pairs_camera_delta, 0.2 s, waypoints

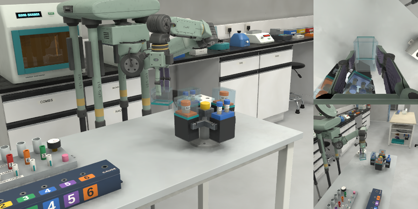R 18 -59 1345, 4 96 29, 39 -28 88, 47. Base. Camera 1302, -4 -96 -29

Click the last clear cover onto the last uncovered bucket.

position x=+8 y=-50 z=-27 rotation rx=+0.0 ry=-4.9 rz=-1.5 grip=-12 | base forward=+0 left=+0 turn_left=+0.0
